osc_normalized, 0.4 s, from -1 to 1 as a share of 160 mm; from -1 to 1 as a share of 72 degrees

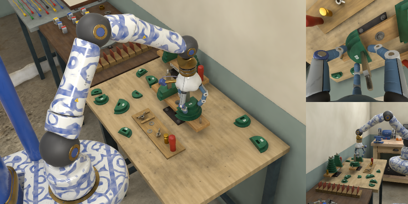R 502 230 111, 1 1 -100, 65 76 1, 58, tips 0 -36 147, 33 19 147, -32 19 146. Base. Camera 242 -750 1040, 10 74 -67, 97 -21 -10

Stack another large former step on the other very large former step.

[0.000, 0.001, 0.117, 0.000, 0.000, 0.000, 0.19, 0.000, 0.000, 0.000, 0.000, 0.000, 0.000, 0.000, 0.000, 0.000, 0.000, 0.000, 0.000]
